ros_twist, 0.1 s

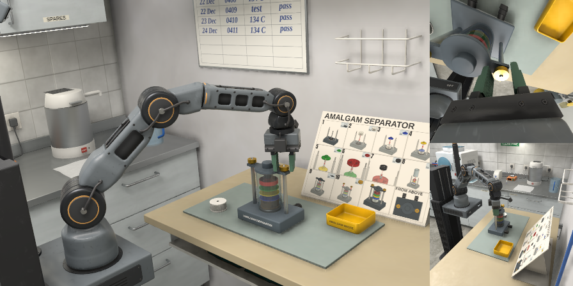R 562 -256 198, 1 -1 -100, 52 -86 1, 35. Base. Camera -457 -1121 690, 63 72 -29, 73 -68 -9

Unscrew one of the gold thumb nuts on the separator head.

twist: {linear: {x: -0.005, y: -0.005, z: 0.002}, angular: {x: 0.07, y: -0.03, z: -2.21}}
gripper: {position: 0.035}
cmd_vel: {linear: {x: 0.000, y: 0.000}, angular: {z: 0.00}}
